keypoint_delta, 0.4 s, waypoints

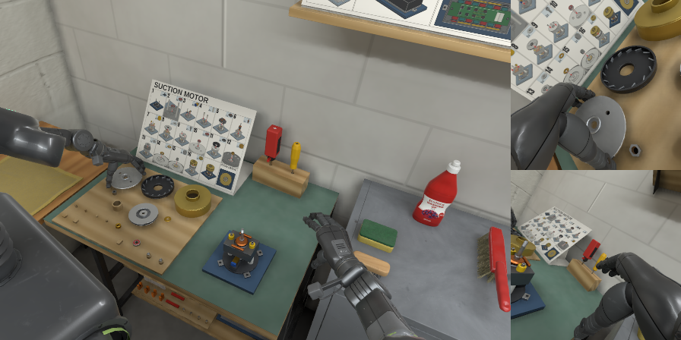R 192 716 579, -23 76 60, -16 -64 75, 96, tips 15 -12 123, 21 106 124, 4 106 125, -13 107 122, -28 104 102. L -391 847 928, 6 100 -2, -78 3 -62, 96, tips 12 15 121, 22 -108 123, 5 -109 125, -13 -103 123, -29 -107 100. Base. Camera 868, 4 64 77, 100 -7 0

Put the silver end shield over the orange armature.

R500500500t500500500r500500500 L500495501504499503497500497t498494501i500499500m500501500r500505501l500500500 B500500500
